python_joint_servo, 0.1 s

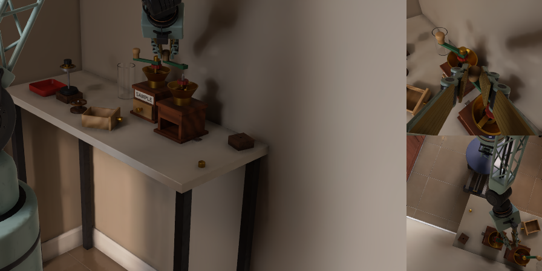R joints -16 34 117 128 26 29, 857 353 264, 55 51 -66, 69 -73 1, 25. Torso joints 222. Camera -375 -959 778, 67 62 -41, 69 -72 5
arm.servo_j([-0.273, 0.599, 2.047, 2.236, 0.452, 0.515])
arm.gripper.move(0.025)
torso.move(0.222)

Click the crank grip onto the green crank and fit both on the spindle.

arm.servo_j([-0.275, 0.613, 2.055, 2.300, 0.475, 0.453])
arm.gripper.move(0.014)
